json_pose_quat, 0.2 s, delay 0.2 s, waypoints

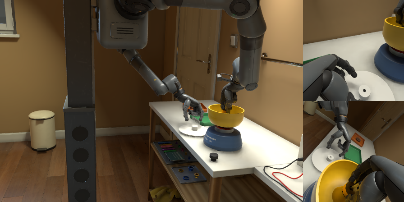R 498 -64 925, 0 0 -100, 22 98 0, 22, tips 15 26 123, 25 67 125, 6 63 124, -13 42 57. L 431 132 820, -7 -54 -84, -100 1 8, 34, tips 17 -12 124, 27 -80 125, 6 -44 75, -13 -40 66. Base. Camera -81 -1092 1248, 22 94 -25, 97 -22 3
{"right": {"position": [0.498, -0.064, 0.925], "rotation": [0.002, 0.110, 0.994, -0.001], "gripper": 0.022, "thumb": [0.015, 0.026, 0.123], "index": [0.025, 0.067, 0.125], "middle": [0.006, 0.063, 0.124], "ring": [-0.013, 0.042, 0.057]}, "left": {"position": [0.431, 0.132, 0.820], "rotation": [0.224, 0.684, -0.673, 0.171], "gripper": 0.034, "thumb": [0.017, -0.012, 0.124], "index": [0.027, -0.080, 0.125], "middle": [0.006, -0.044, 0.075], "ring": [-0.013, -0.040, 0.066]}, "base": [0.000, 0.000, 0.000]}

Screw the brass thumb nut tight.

{"right": {"position": [0.497, -0.062, 0.925], "rotation": [0.001, 0.532, 0.847, 0.003], "gripper": 0.007, "thumb": [0.020, 0.050, 0.116], "index": [0.024, 0.055, 0.121], "middle": [0.006, 0.054, 0.120], "ring": [-0.013, 0.042, 0.056]}, "left": {"position": [0.432, 0.133, 0.820], "rotation": [0.224, 0.685, -0.672, 0.172], "thumb": [0.017, -0.013, 0.124], "middle": [0.006, -0.044, 0.076]}}
